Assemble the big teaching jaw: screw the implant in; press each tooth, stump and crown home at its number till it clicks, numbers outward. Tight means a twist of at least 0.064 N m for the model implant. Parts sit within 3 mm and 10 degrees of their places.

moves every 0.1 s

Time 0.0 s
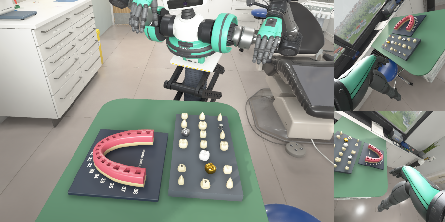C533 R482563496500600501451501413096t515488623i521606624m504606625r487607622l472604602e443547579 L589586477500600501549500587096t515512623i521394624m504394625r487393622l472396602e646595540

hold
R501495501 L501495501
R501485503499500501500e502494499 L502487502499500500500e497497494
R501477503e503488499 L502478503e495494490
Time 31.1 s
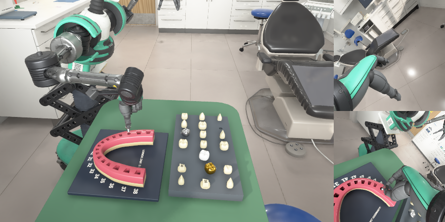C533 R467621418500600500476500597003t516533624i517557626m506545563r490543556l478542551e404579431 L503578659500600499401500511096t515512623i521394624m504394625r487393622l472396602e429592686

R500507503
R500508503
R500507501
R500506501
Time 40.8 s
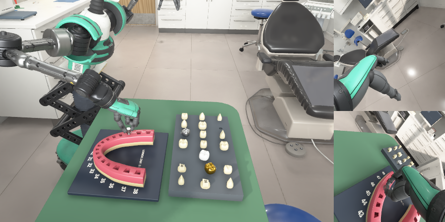C533 R468627418499600500597501525002t513533624i517557625m507544564r490541557l478541552e371566442 L503578659500600499401500511096t515512623i521394624m504394625r487393622l472396602e429592686

R499498499500550500500
R499498499499543499500
R499498500499537499500t505516495m500501499r500501499
R499497500499533500500
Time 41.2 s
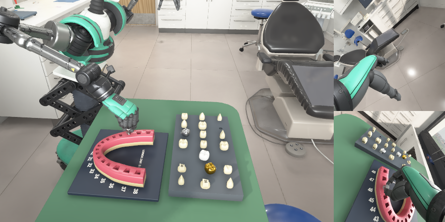C533 R468627417500600501594500467003t515533624i517557626m507545563r490542556l478541551e369549449 L503578659500600499401500511096t515512623i521394624m504394625r487393622l472396602e429592686

R500498500499532500500
R500498500499531500500e524465512
R500498501499530500500
R500499500499531499500
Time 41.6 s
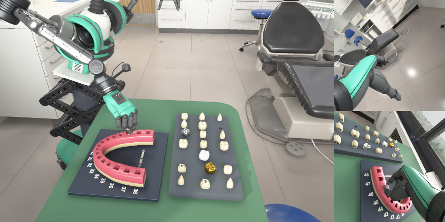C533 R467628417499600501576501435003t515533624i517557626m507545563r490542556l478541551e378535454 L503578659500600499401500511096t515512623i521394624m504394625r487393622l472396602e429592686

R500499500499538499500
R500499500499547500500
R500500500499553500500
R500500500499555500500
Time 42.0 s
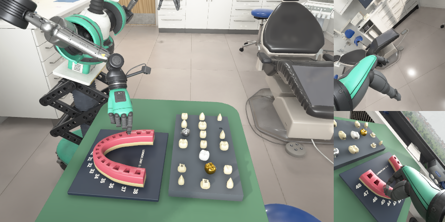C533 R467628417500600500515500401003t515533624i517557626m507545563r490542556l478541551e386537448 L503578659500600499401500511096t515512623i521394624m504394625r487393622l472396602e429592686

R500500500500555500500
R500500501500555500500e538527476
R500500501500556500500
R500500501500555501500t506516494e535530483
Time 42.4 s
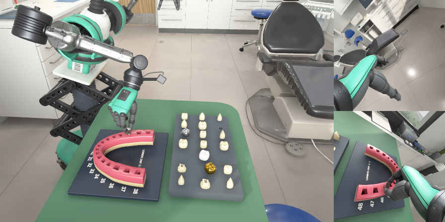C533 R467628418501600500441500419003t514533624i517557626m507545563r490542556l478541551e400547439 L503578659500600499401500511096t515512623i521394624m504394625r487393622l472396602e429592686

R500500500501540501500
R500500500501519501500e513507497
hold
hold
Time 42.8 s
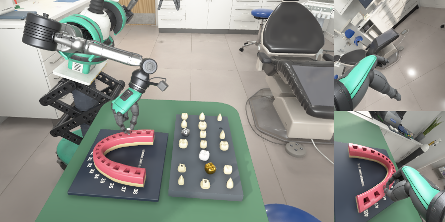C533 R466628418500600500422500438003t516533624i517557625m507545563r490542556l478541551e407552437 L503578659500600499401500511096t515512623i521394624m504394625r487393622l472396602e429592686

Rt505515495i502486494
Rt502507498i501494498
Rt499500500i500501500
Rt500499500i500501500
Rt501498500i500501500
